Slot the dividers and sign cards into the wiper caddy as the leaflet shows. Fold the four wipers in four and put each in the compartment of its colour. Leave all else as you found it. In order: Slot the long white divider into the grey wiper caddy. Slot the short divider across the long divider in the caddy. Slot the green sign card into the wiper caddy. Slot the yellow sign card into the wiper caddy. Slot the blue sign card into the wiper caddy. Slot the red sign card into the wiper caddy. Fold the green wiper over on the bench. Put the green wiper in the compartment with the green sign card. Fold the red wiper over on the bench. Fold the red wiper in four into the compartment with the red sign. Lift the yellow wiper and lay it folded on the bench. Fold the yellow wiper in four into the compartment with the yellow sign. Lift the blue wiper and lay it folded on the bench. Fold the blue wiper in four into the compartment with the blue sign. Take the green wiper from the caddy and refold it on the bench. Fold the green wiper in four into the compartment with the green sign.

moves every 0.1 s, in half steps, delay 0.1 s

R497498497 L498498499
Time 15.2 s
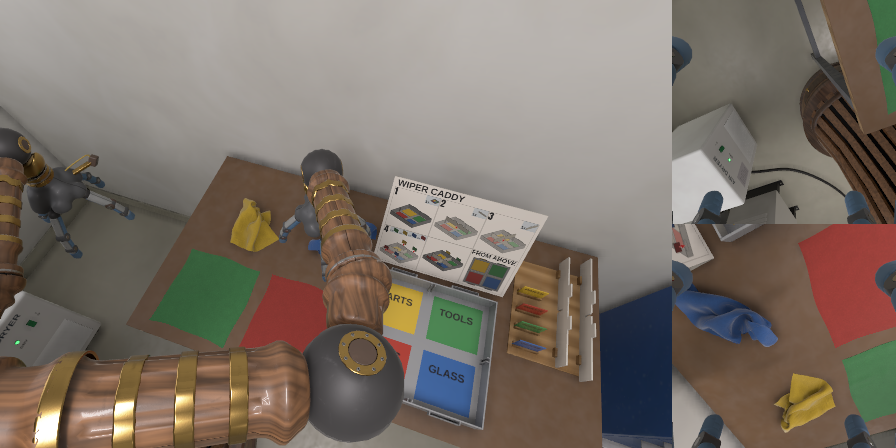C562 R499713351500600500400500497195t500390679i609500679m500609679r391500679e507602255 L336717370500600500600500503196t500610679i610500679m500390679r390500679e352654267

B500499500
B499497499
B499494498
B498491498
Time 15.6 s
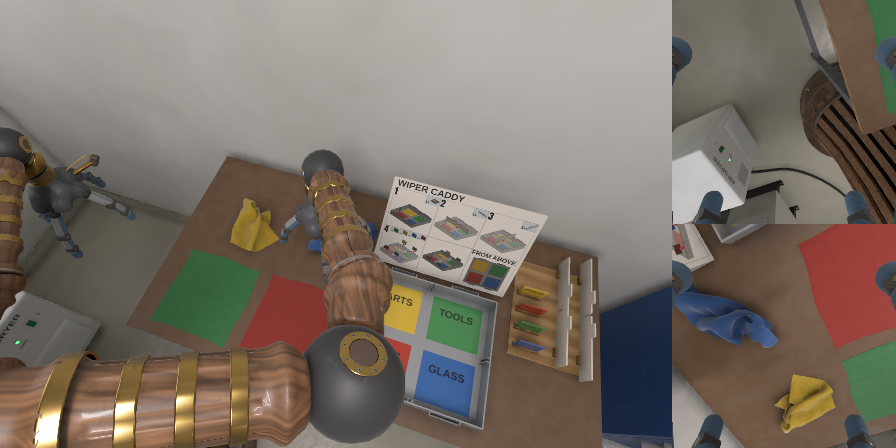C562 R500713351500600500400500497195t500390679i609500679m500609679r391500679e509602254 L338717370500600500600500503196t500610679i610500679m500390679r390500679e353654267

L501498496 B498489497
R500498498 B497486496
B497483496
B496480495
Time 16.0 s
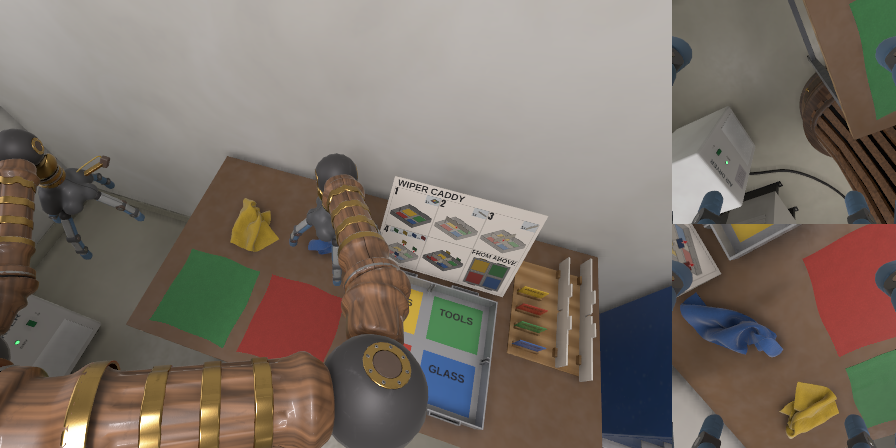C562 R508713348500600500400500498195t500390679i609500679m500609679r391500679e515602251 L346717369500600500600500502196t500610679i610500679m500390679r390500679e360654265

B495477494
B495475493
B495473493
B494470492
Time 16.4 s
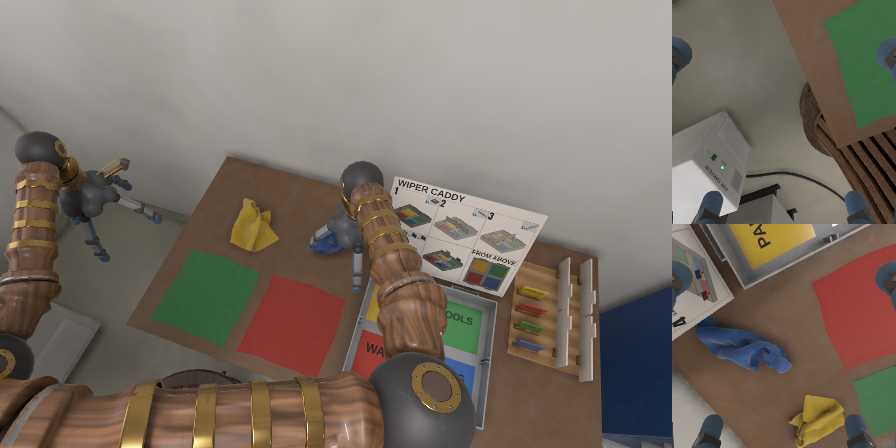C562 R522713343500600500400500500195t500390679i609500679m500609679r391500679e527602246 L360717367500600500600500500196t500610679i610500679m500390679r390500679e372654263

B493468492
B493466491
B493463490
B492461490
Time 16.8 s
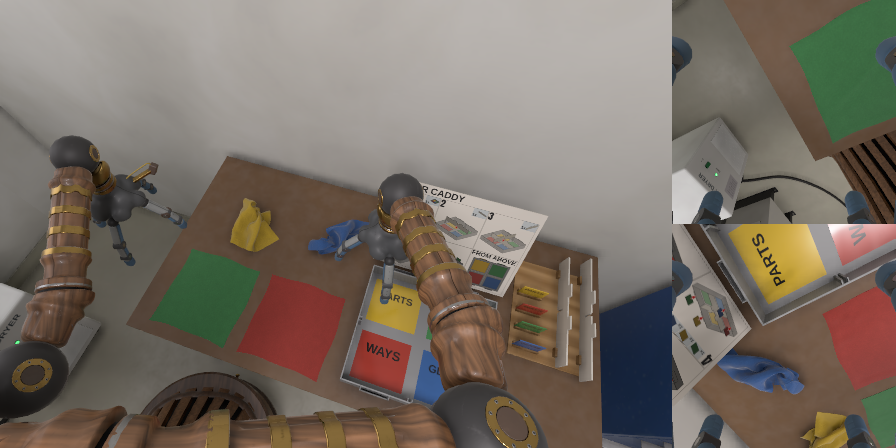C562 R540713335500600500400500503195t500390679i609500679m500609679r391500679e543602238 L379717363500600500600500497196t500610679i610500679m500390679r390500679e388654260

B492460490
B492459489
B491457488
B490455488
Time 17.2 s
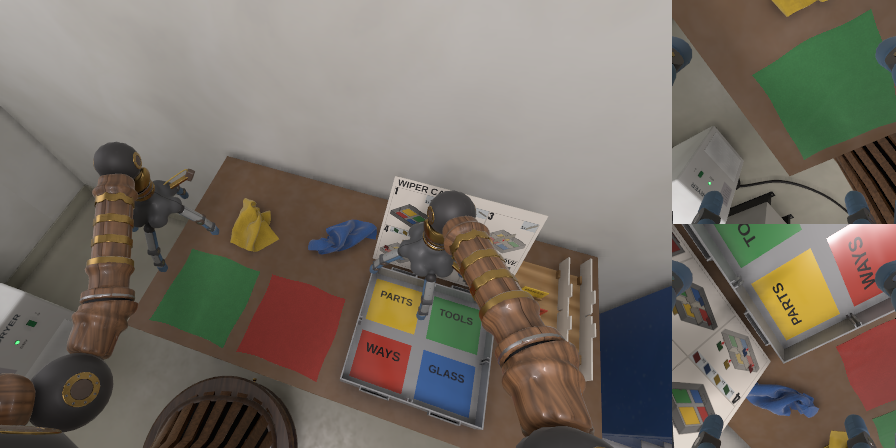C562 R563713325500600500400500506195t500390679i609500679m500609679r391500679e562602228 L403717359500600500600500494196t500610679i610500679m500390679r390500679e408654255

B490453488
B491453488
B491452487
B490451487
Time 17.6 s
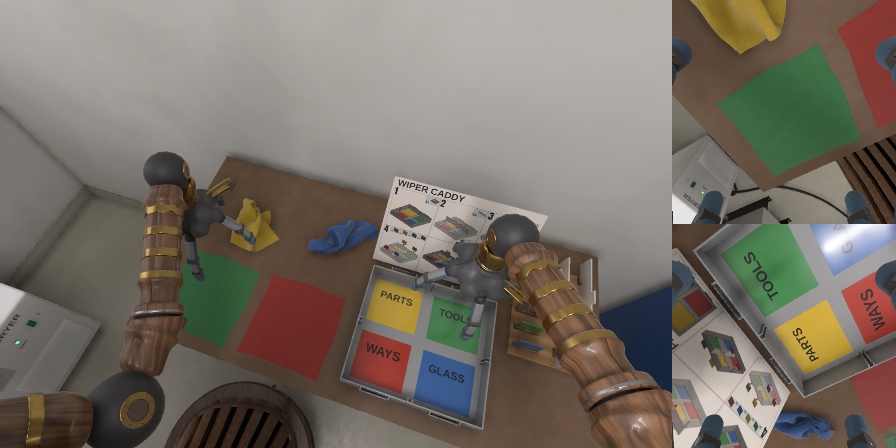C562 R588713312500600500401500510195t500390679i609500679m500609679r391500679e583602215 L429717352500600500599500490196t500610679i610500679m500390679r390500679e431654248

B489450487
B489450487
B490449486
B490449486
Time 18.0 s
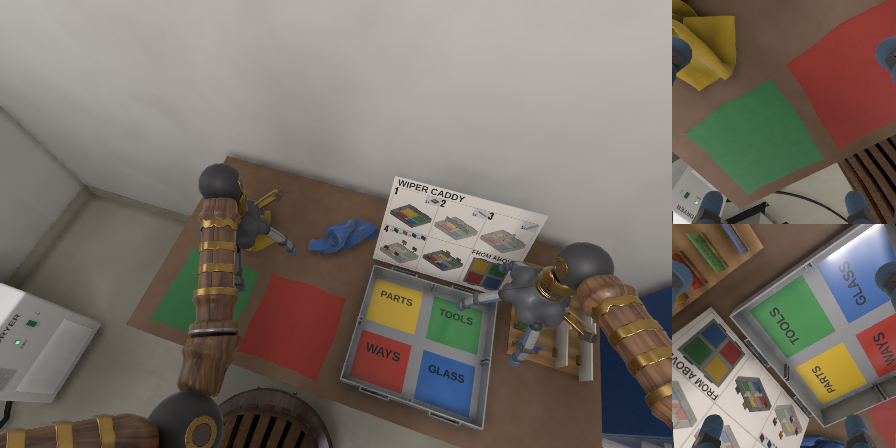C562 R614713298500600500401500514195t500390679i609500679m500609679r391500679e605602201 L457717344500600500599500486196t500610679i610500679m500390679r390500679e454654240

B489449487
B489449487
B490450487
B490450487
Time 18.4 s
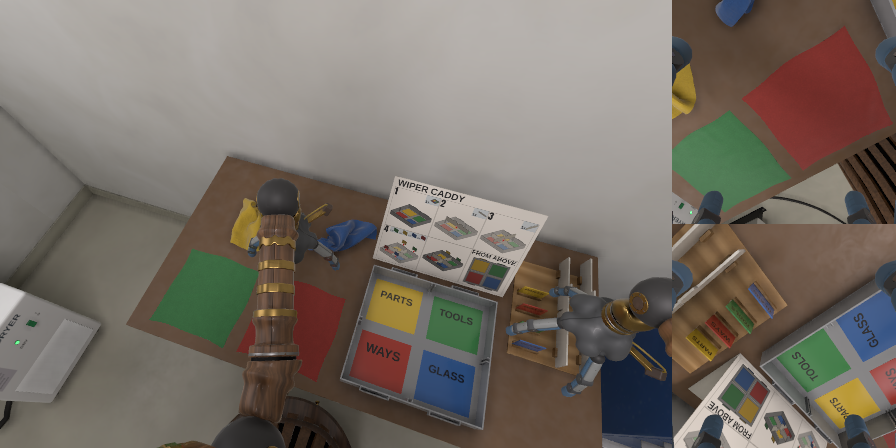C562 R640713282500600500402500518195t500390679i609500679m500609679r391500679e627602186 L485717335500600500598500482196t500610679i610500679m500390679r390500679e478654232

B490451487
B490451487
B490452487
B490454488
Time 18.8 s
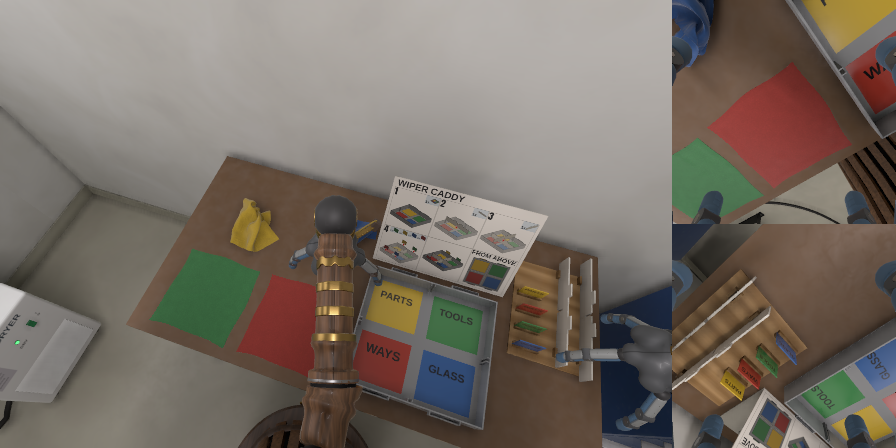C562 R661713268500600500402500522195t500390679i609500679m500609679r391500679e642602175 L509717327500600500598500478196t500610679i610500679m500390679r390500679e495654224

B491455488
B491456488
B491457489
B492459490
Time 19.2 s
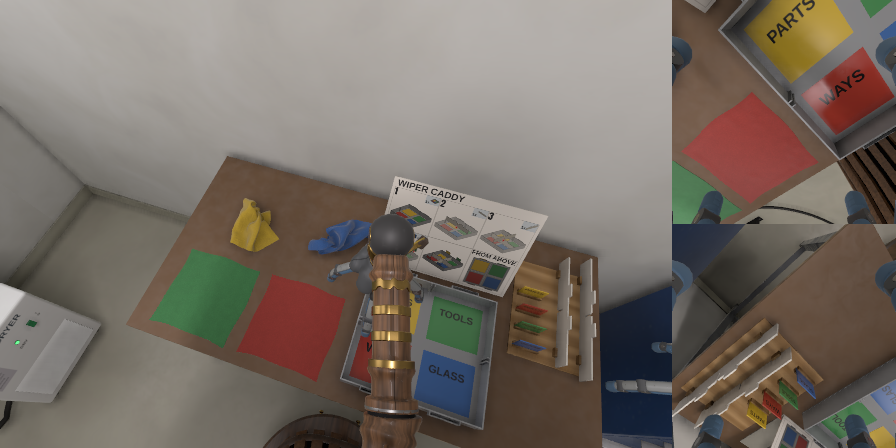C562 R685713251500600500403500526195t500390679i609500679m500609679r391500679e665602156 L535717316500600500597500474196t500610679i610500679m500390679r390500679e520654213

B492461490
B492463490
B493465491
B494468491
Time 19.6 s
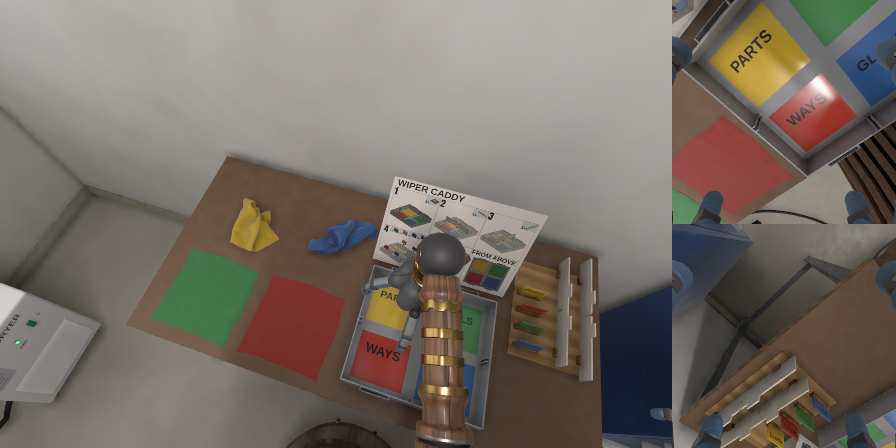C562 R703713237500600500404500529195t500390679i609500679m500609679r391500679e680602143 L555717307500600500596500471196t500610679i610500679m500390679r390500679e536654204

B494470492
B494472493
B495474493
B495476493
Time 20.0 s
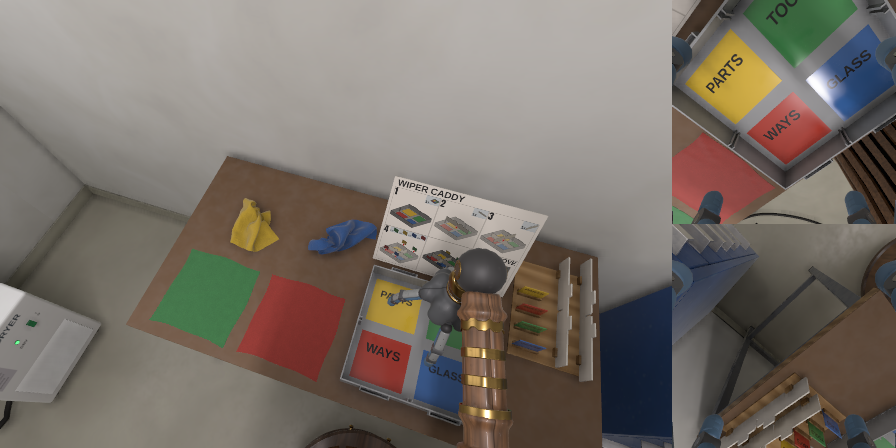C562 R716713227500600500405500531195t500390679i609500679m500609679r391500679e691602133 L569717300500600500595500469196t500610679i610500679m500390679r390500679e549654198

B496479494
B497482496
B497485496
B497488497
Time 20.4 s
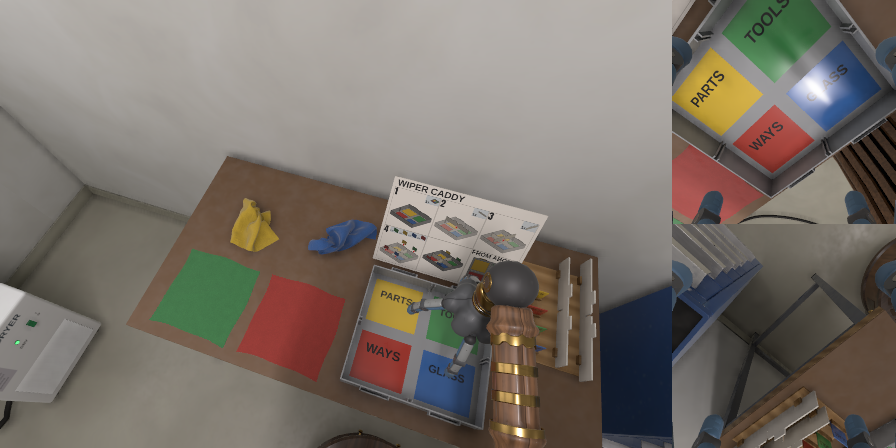C562 R724713219500600500405500532195t500390679i609500679m500609679r391500679e698602126 L579717295500600500595501468196t500610679i610500679m500390679r390500679e557654193

B498490498
B499493498
B499496498
hold
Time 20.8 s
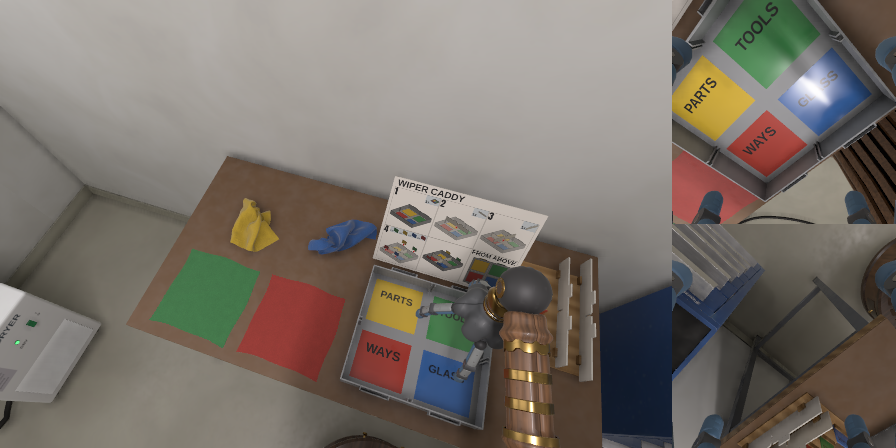C562 R728713216500600500406500533195t500390679i609500679m500609679r391500679e700602123 L583717293500600500594500467196t500610679i610500679m500390679r390500679e560654191

hold
hold
R498502499 L498504499
R498516499e501522506 L498516499e503516503
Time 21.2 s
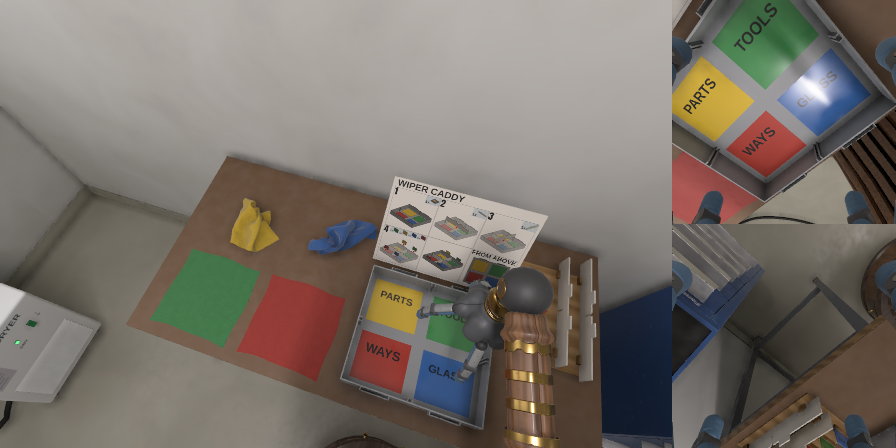C562 R727713216500600500406500533195t500390679i609500679m500609679r391500679e700602123 L583718293500600500594500467196t500610679i610500679m500390679r390500679e560654191

R498532499e501538504 L498532499e503534503
R498544499e501548504 L498544499e502542501
R500550498e499552506 L500552498e500542502
R498548499e499550506 L498550499e499542502
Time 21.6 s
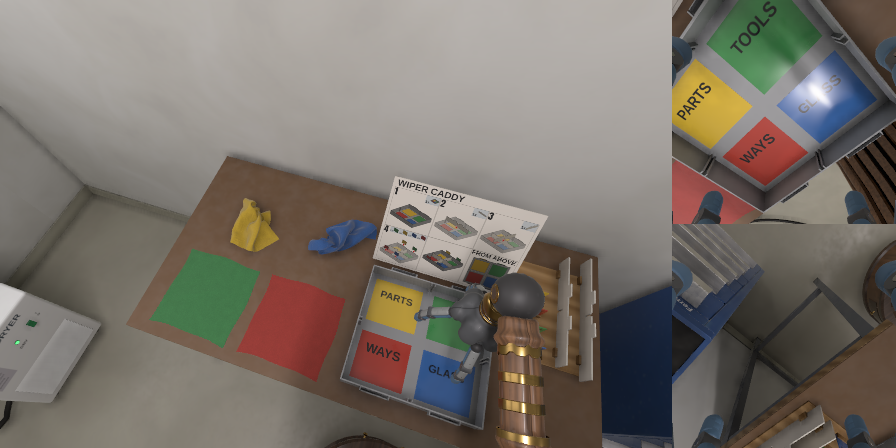C562 R728723216500600500406500533195t500390679i609500679m500609679r391500679e700612124 L583728293500600500594500467196t500610679i610500679m500390679r390500679e560663191

R496538499e501542504 L496538499e500538502
R496534499e501540504 L496534499e502536501
R497534497e501542504 L497536497e502536501
R498534499e501542504 L498536499e503536503
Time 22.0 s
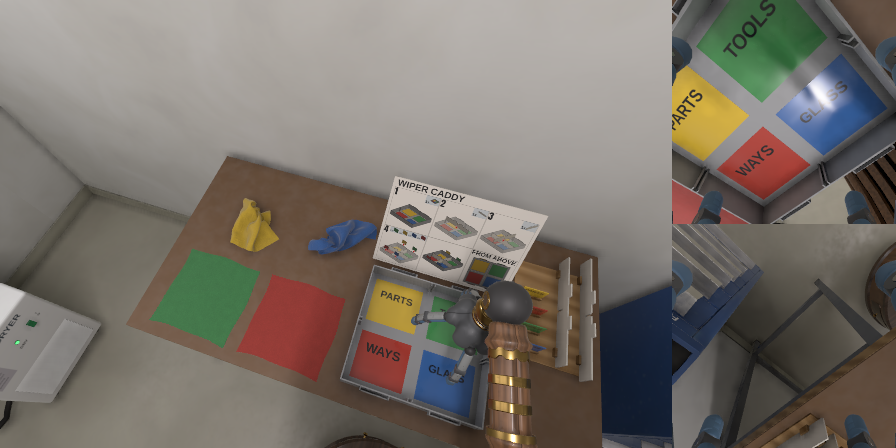C562 R727732216500600500406500533195t500390679i609500679m500609679r391500679e700621124 L583737292500600500594500467196t500610679i610500679m500390679r390500679e559672191

R498532499e501540504 L498534499e505536503
R498524499e503534503 L498526499e507534503
R498510499 Le505518503
hold
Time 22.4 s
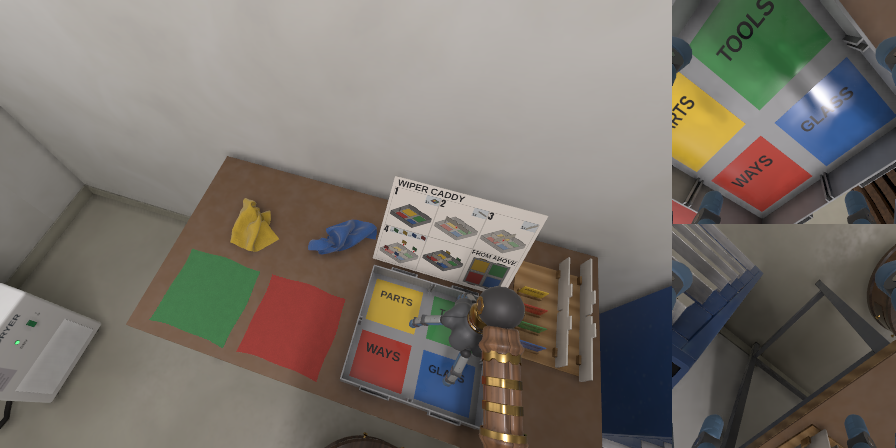C562 R728738216500600500406500533195t500390679i609500679m500609679r391500679e700627123 L583742293500600500594500467196t500610679i610500679m500390679r390500679e560679191

hold
hold
hold
R497498503t500502500i498500500m500498500r502500500 L494500499
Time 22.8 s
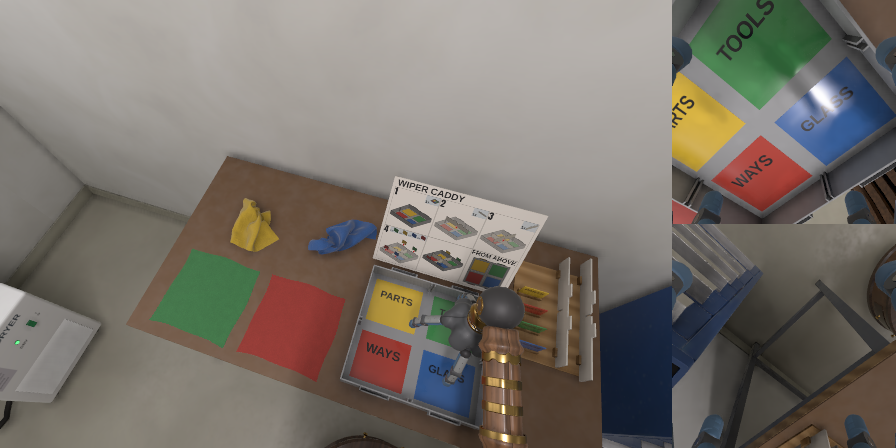C562 R727738216500600500406500533195t500390679i609500679m500609679r391500679e700627123 L583742292500600500594500467196t500610679i610500679m500390679r390500679e560679191

R495498505500502500500t500508500i492500500m500492500r508500500 L490498500
R492498510t500512500i488500500m500488500r512500500 L482494502
R491496514500504500500t500511500i489500500m500489500r511500500 L474492502
R489496521500506500500t500508500i489500500m500489500r511500500 L466492504
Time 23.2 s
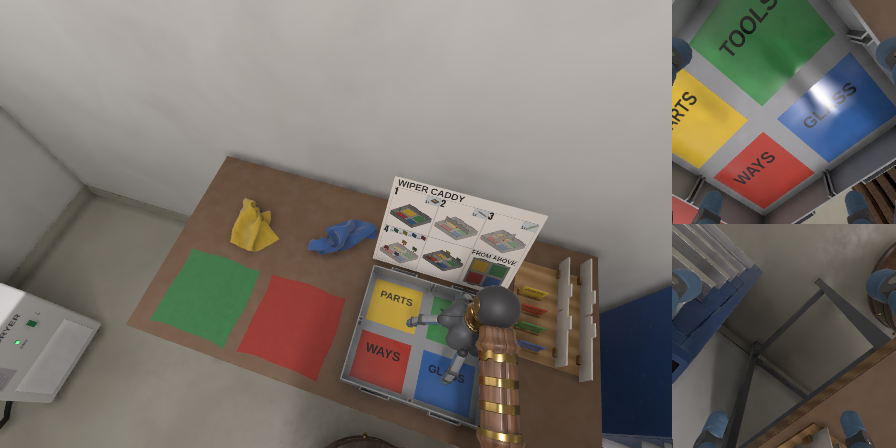C562 R727738219499600500406500535175t500402679i597500679m500597679r403500679e701628125 L579741293500600500594500467196t500610679i610500679m500390679r390500679e559680191

R486498526500506500500t500505500i489500500m500489500r511500500 L458490506
R485498532500508500500t500505500i489500500m500489500r511500500 L450488508
R484496539500510498500t500506500i489500500m500489500r511500500 L446486506
R481498541500510498500t500507500i489500500m500489500r511500500 L444486507
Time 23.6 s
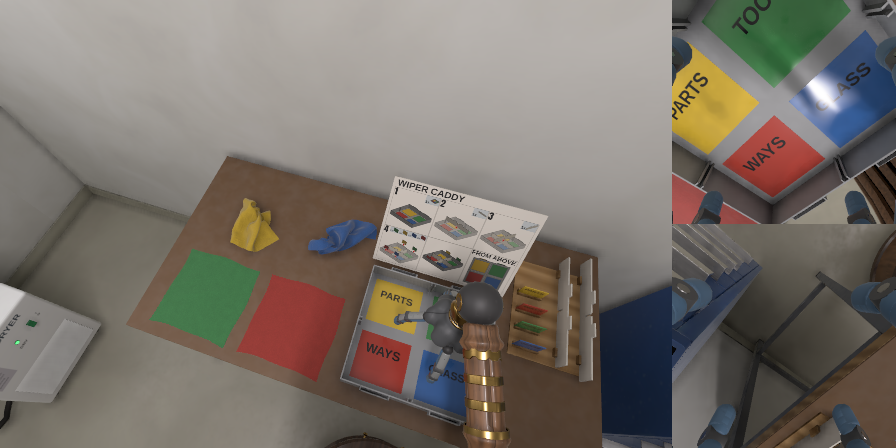C562 R724738226500600500409500541155t500410679i584500679m500584679r416500679e702629131 L569739295500600501594500467196t500610679i610500679m500390679r390500679e556682192

R479498542502510500500t500508500i489500500m500489500r511500500 L444486507
R481496541502510500500t500509500i489500500m500489500r511500500 L445486509
R481496541500510500500t500509500i489500500m500489500r511500500 L444486507e513490511
R481496541500510500500t500509500i488500500m500488500r512500500e506504544 L445486509e535470508
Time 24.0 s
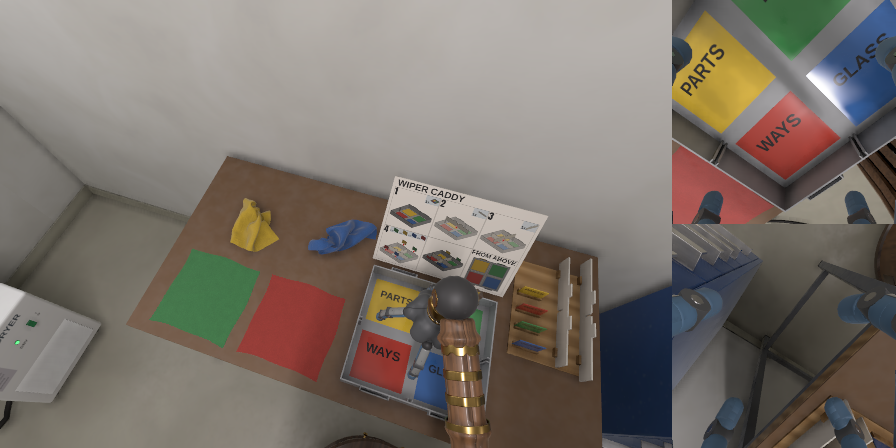C562 R720737236500600500412500548130t500421679i571500679m500571679r429500679e702632139 L557736296500600500594500467196t500610679i610500679m500390679r390500679e555683194

R481496543500510500500t500509500i488500500m500488500r512500500 L448484508e542462513
R481498543500510500500t500509500i488500500m500488500r512500500 L446484506e539464516
R481498541502510500500t500511500i487500500m500487500r513500500 L444486507e529470518
R481496541501510498500t500512500i487500500m500487500r513500500 L444486507e513484522
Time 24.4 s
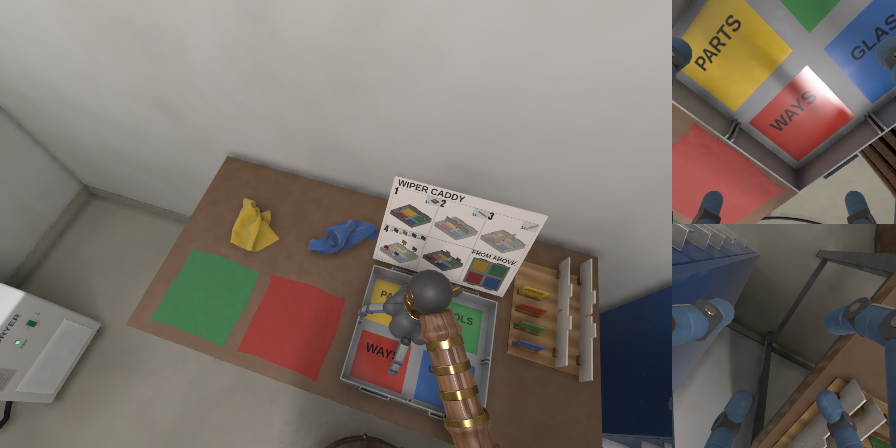C562 R716737246499600500416499555104t500433679i556500679m500556679r444500679e703633147 L546733298500600500594500467196t500610679i610500679m500390679r390500679e563676197

R479496542500510498500t500512500i487500500m500487500r513500500 L444486507e514484525
R479496542500510500500t500513500i487500500m500487500r513500500 L445486509500498500500e521476528
R481496541500510500500t500513499i487500499m500487499r513500499 L445484509e515480529
R481496541500508500500t500513499i488500499m500488499r512500499 L447484508e520474532
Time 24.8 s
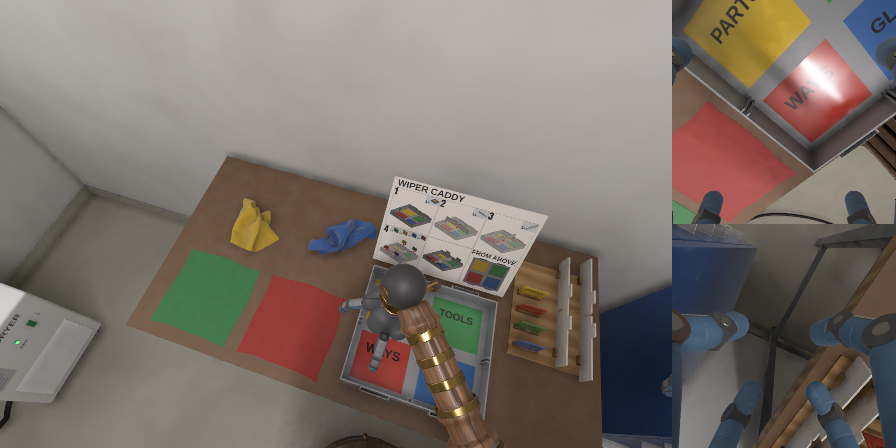C562 R712737255500600499421500561071t500449679i540500679m500540679r460500679e702634157 L534730300501600500595499468196t500610679i610500679m500390679r390500679e566672203

R481496541502508500500t500513500i494500500m500494500r506500500 L444486507e516478533
R481496541502510500500t500511500i496500500m500496500r504500500 L444486507e503492532
R481496541500510500500t500505500i499500500m500499500r501500500 L444486507e504486536
R481496541500510500500t500506497i487500495m500487495r513500495 L444486507e513474540
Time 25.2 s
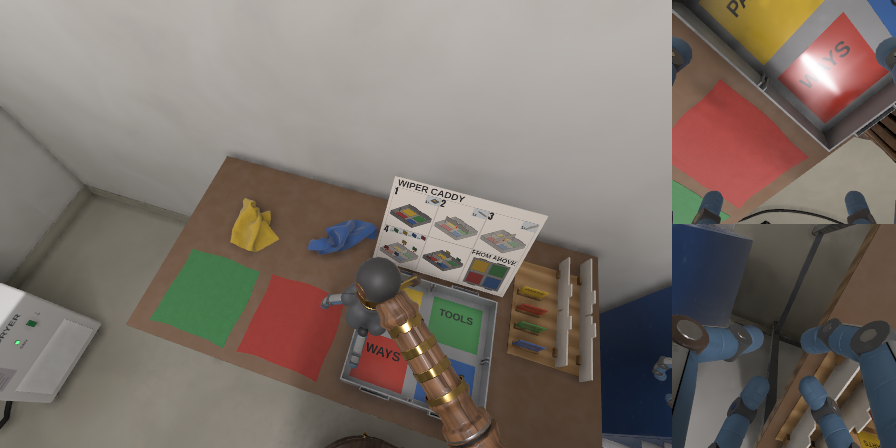C562 R709737265499600500426500567051t500463679i534500679m500534679r466500679e701635165 L522727302500600500595500468196t500610679i610500679m500390679r390500679e568669210

R479498544501510498500t500502500i499500500m500499500r501500500 L445486509e505482540
R481498541501510498500t500503499i496500498m500496498r504500498 L445486509e499488541
R481496541500510500500t500512496i485500493m500485493r515500493 L444486507e509474547
R481496541500510500500t500502501i503500502m500503502r497500502 L444486507e505478546
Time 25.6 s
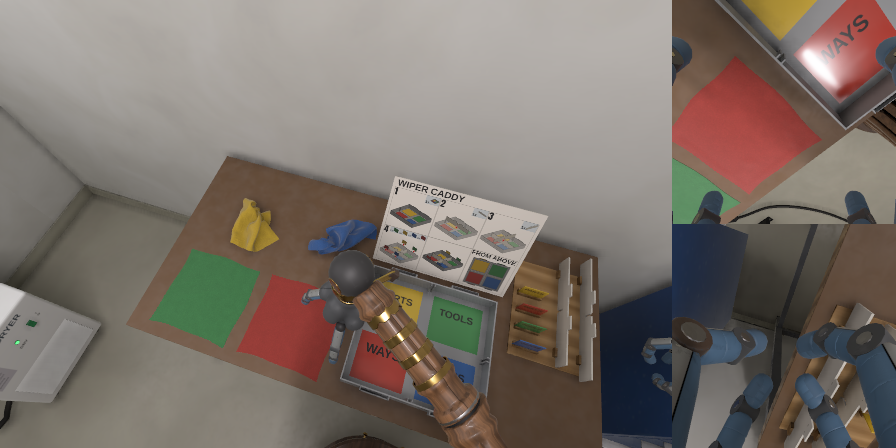C562 R705737275500600500431500573036t500469677i525500675m500525675r475500675e700636175 L510724304500600500595500468196t500610679i610500679m500390679r390500679e569664220

R481496541502510500500t500503499i495500498m500495498r505500498 L446484506
R481496541502510500500t500495503i511500505m500511505r489500505 L444484507e489494542
R481496541500510500500 L444486507e500472551
R481496543500510498500i508500503m500508503r492500503 L445486509e498474552
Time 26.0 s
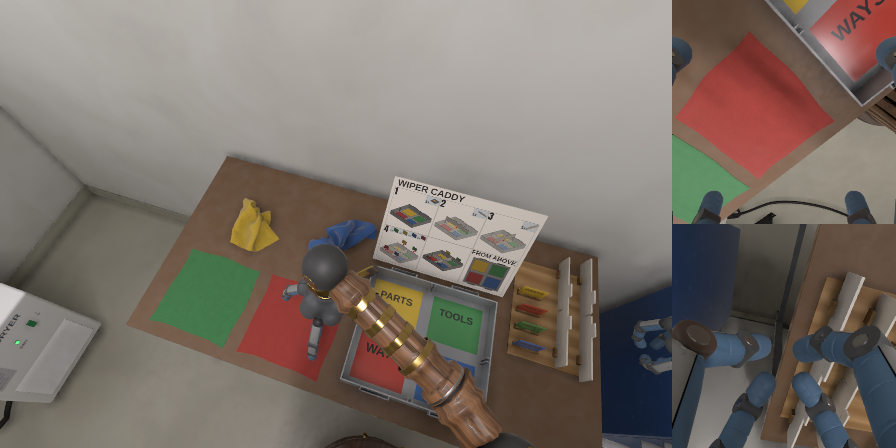C562 R701736285499600500437500578040t500469678i529500678m500529678r471500678e697637184 L498720306500600500595500467196t500610679i610500679m500390679r390500679e568661231

R481496543501510498500 L444486507e484494545
R481496541502510500500 L442486507e477504540
R480496539500510500500 L444486507e485486549
R479496540500510500500 L444486507e492468555
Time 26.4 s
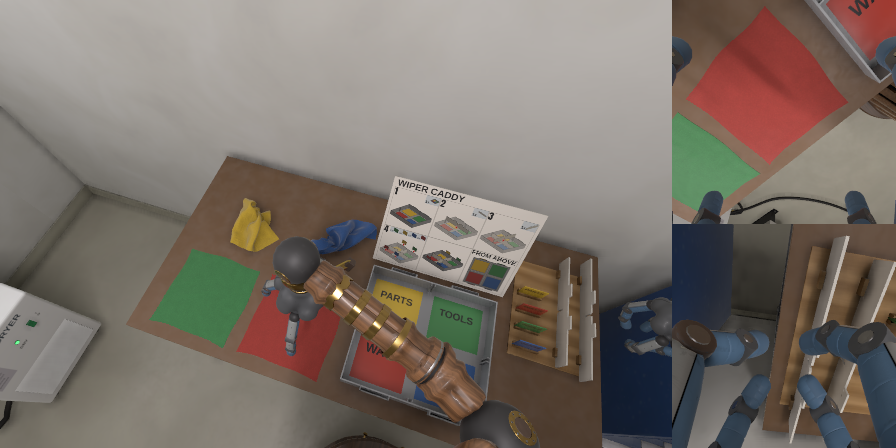C562 R697736294500600499444500583045t500468679i532500679m500532679r468500679e693637193 L486718308500600500595500468196t500610679i610500679m500390679r390500679e564658241

R481496541502510500500 L444486507e486476553
R481496543501510498500 L445486509
R481498541500510498500 L444486507
R482500537500512500500 L444486507500498500500
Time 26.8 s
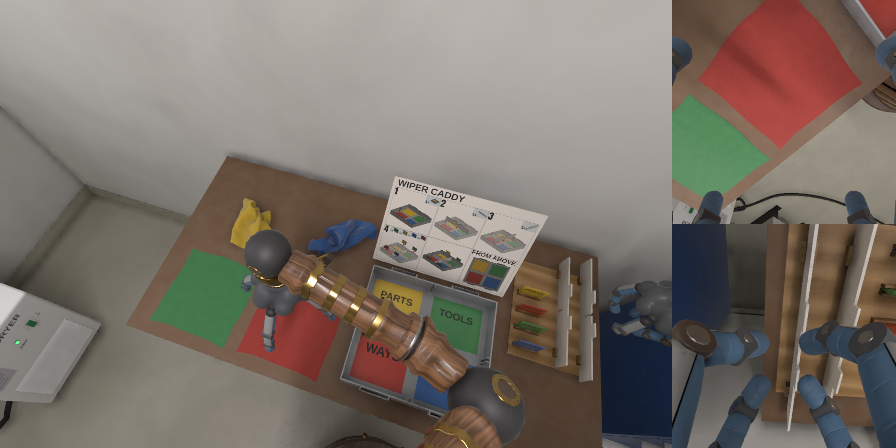C562 R694736303500600500450500586045t500468679i532500679m500532679r468500679e690638201 L475715309500600500595500468196t500610679i610500679m500390679r390500679e560656250

R483504531502512500500 L444486507e476478549
R486516526502508500500 L444486507e482460556
R489528523 L446486506e475474549
R491536514 L444486507e466494539
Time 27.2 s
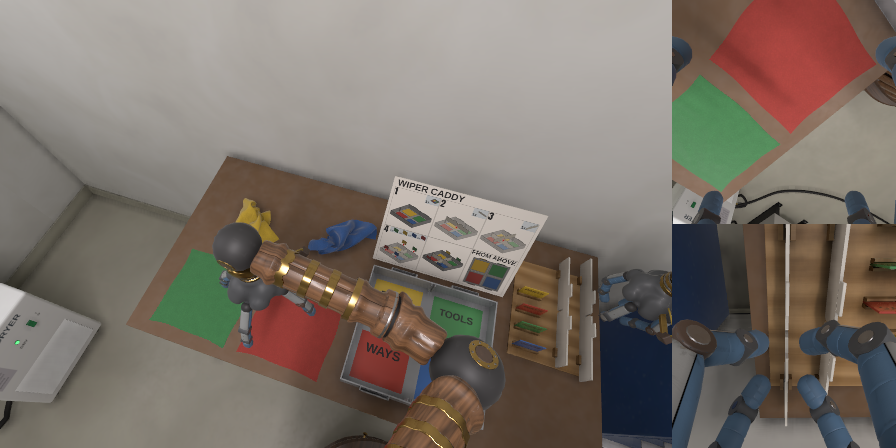C562 R691740311499600500456500590045t500468679i532500679m500532679r468500679e683640210 L462711311501600500595499468196t500610679i610500679m500390679r390500679e552651264

R495538505 L445486509e463500535
R498536499 L450488506e467498532
R497530497 L456490504
R497522497 L464490504
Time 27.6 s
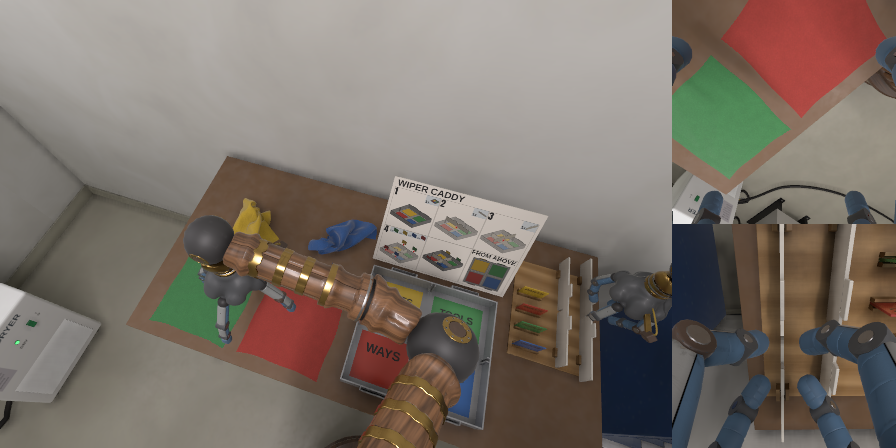C562 R690749312499600500456500590045t500468679i532500679m500532679r468500679e680644213 L451709313501600500595499468196t500610679i610500679m500390679r390500679e544650271

R498516499 L472492502
R498510499 L482494500
R500506498 L487498499
hold
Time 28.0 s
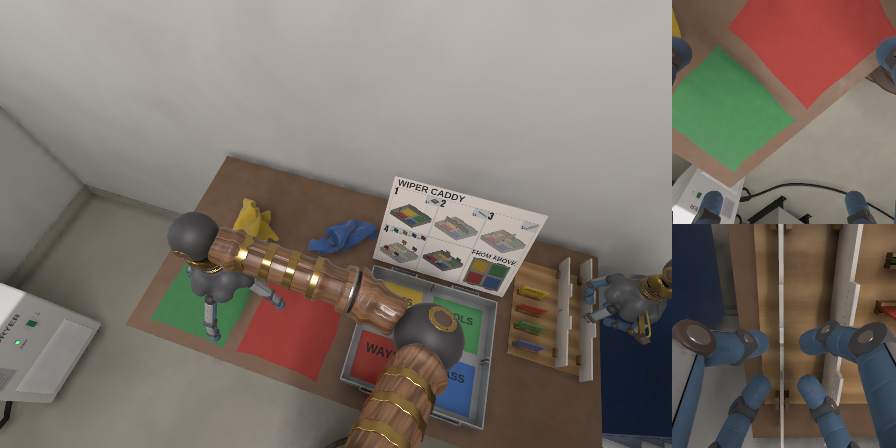C562 R690752312499600500456500590045t500468679i532500679m500532679r468500679e678645214 L447708314500600500595500468196t500610679i610500679m500390679r390500679e541650274

hold
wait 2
R497496497
R495494495 L495498497
hold
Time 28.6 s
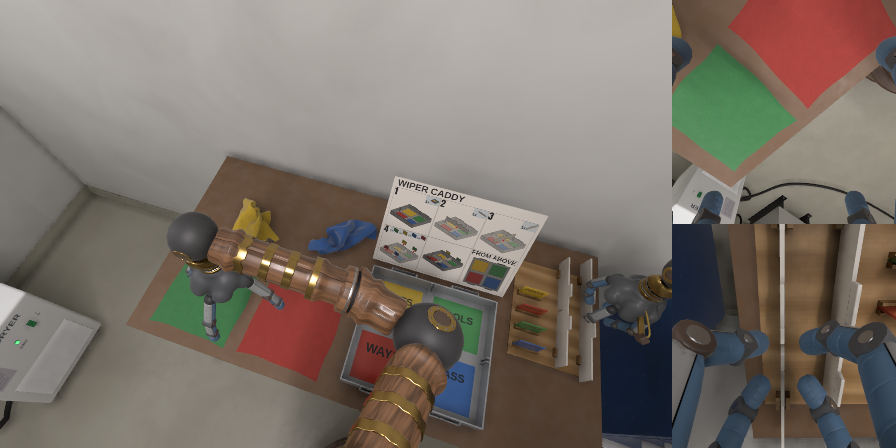C562 R690752312500600500456500590045t500468679i532500679m500532679r468500679e679645213 L447708314500600500595500468196t500610679i610500679m500390679r390500679e541650274

hold
L498500499
hold
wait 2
Le506482507
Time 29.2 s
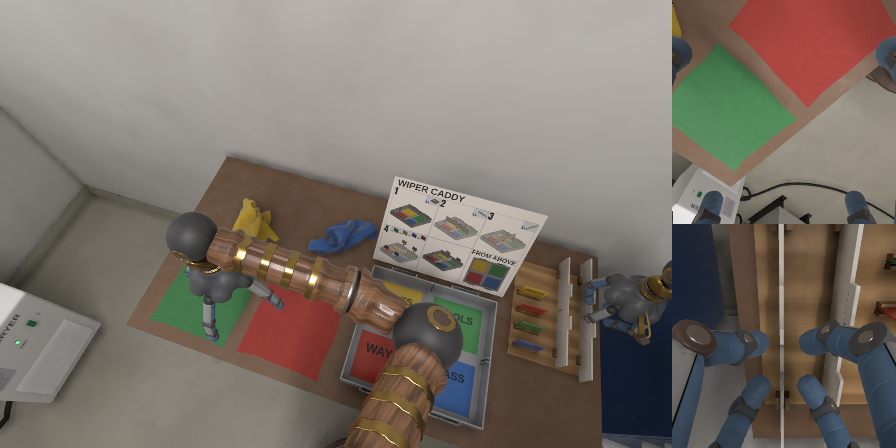C562 R690752312500600500456500590045t500468679i532500679m500532679r468500679e679645213 L447708314500600500595500468196t500610679i610500679m500390679r390500679e541650274

Le511464514
Le512454518
L498498500e514456515
Le509464512
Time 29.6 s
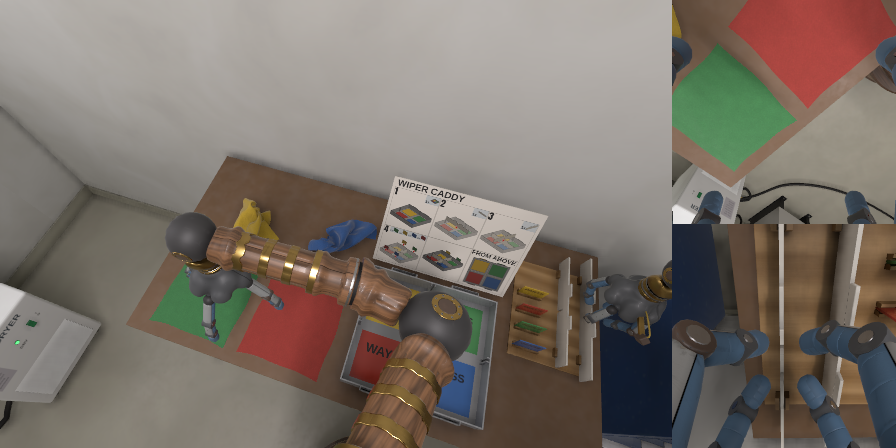C562 R690752312500600500456500590045t500468679i532500679m500532679r468500679e679645213 L447708314500600500595500468196t500610679i610500679m500390679r390500679e543641277

hold
hold
R497500497t500501500i498500500m500498500r502500500 L498500499
R497502497t500502499i496500498m500496498r504500498
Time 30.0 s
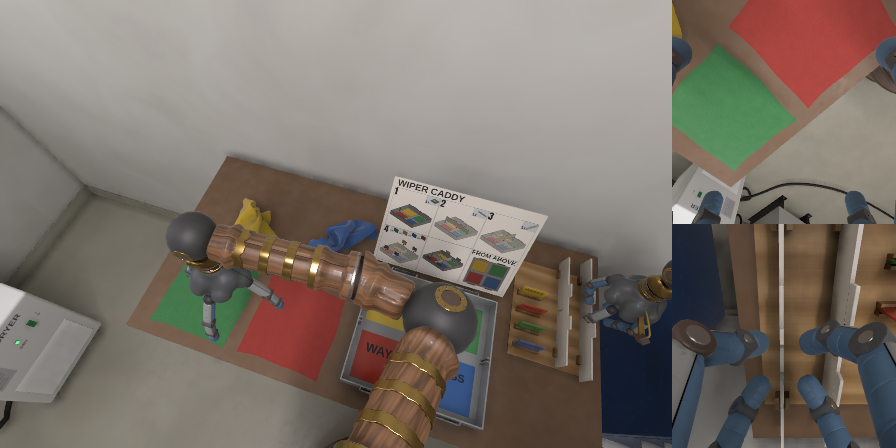C562 R690752311500600500456500590044t500468679i532500679m500532679r468500679e679645213 L447708314500600500595500468196t500610679i610500679m500390679r390500679e543639278

R498508499t500512495i483500492m500483492r517500492
R500516498t500503500i497500500m500497500r503500500
R497520497t500507497i489500496m500489496r511500496
R497522497500500498500t500496503i507500504m500507504r493500504
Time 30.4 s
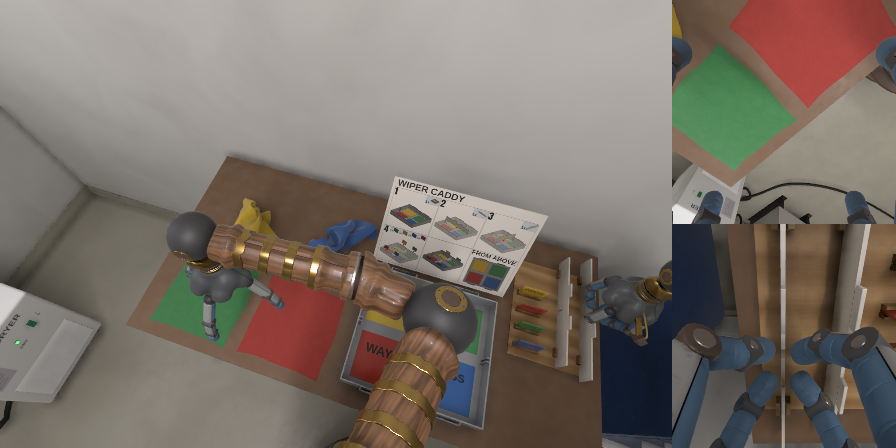C562 R690756311499600500456500590028t500475677i523500676m500523676r477500676e677647214 L447708314500600500595500468196t500610679i610500679m500390679r390500679e543639278

R498522499t500503499i496500498m500496498r504500498
R498522499t500511495i485500492m500485492r515500492
R499520496t500498501i504500502m500504502r496500502e482506519
R497518497e482504519
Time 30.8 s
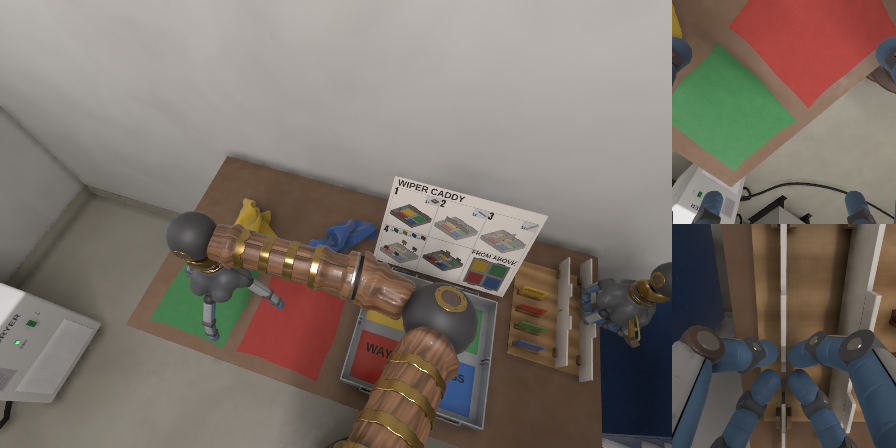C562 R690761311500600499456501590014t500481674i515500672m500515672r485500672e674649216 L447708314500600500595500468196t500610679i610500679m500390679r390500679e543639278

R498510499i515500507m500515507r486500507
R498504499i506500503m500506503r494500503
Rt500499501r498500501
R497498497
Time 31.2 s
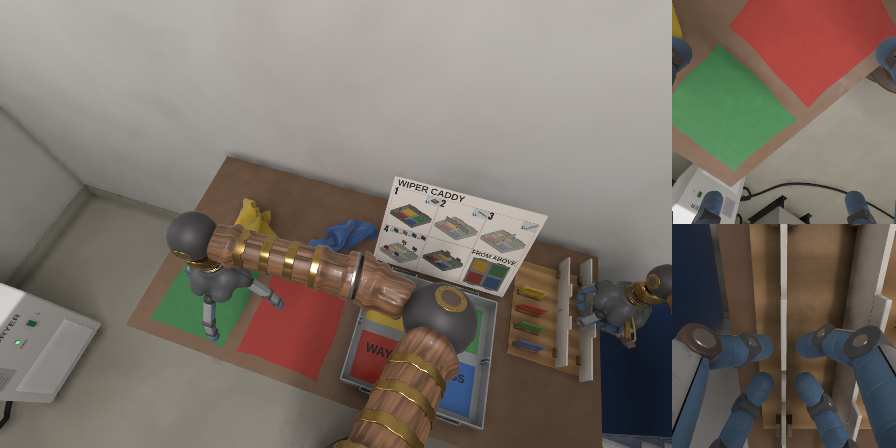C562 R691763311500600500456500590036t500473678i528500679m500528679r472500679e673650217 L447708314500600500595500468196t500610679i610500679m500390679r390500679e543639278

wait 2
Rt500505500i494500500m500494500r505500500
hold
Rt500506500i494500500m500494500r505500500
Rt500506500i494500500m500494500r506500500
